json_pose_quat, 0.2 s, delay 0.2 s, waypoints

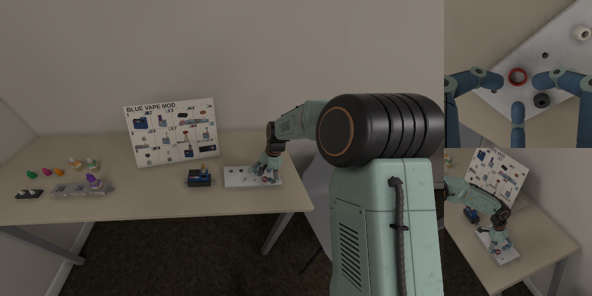R 504 -11 893, -1 0 -100, 93 37 -1, 37, tips 0 -27 133, 23 13 133, -23 13 133. Camera 57 207 1498, 73 -3 -69, -4 -100 0
{"arm": {"position": [0.504, -0.011, 0.893], "rotation": [0.004, -0.563, -0.827, 0.003], "gripper": 0.037, "thumb": [0.000, -0.027, 0.133], "index": [0.023, 0.013, 0.133], "middle": [-0.023, 0.013, 0.133]}}

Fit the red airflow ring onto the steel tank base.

{"arm": {"position": [0.504, -0.011, 0.883], "rotation": [0.002, -0.566, -0.824, 0.000]}}
